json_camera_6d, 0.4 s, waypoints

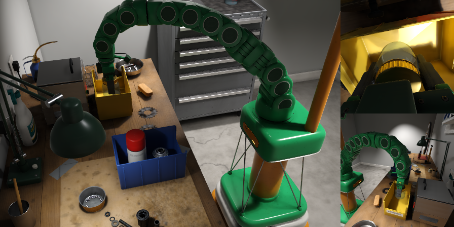R -263 -121 1466, 1 79 61, -24 -59 77, 75. Camera 898, -1 -79 -61
{"arm": {"position": [-0.263, -0.121, 1.466], "rotation": [-0.970, 0.161, -0.185, -0.244, -0.590, 0.769], "gripper": 0.075}}

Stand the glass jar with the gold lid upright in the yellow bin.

{"arm": {"position": [-0.262, -0.079, 1.498], "rotation": [-0.969, 0.157, -0.190, -0.247, -0.590, 0.769], "gripper": 0.066}}
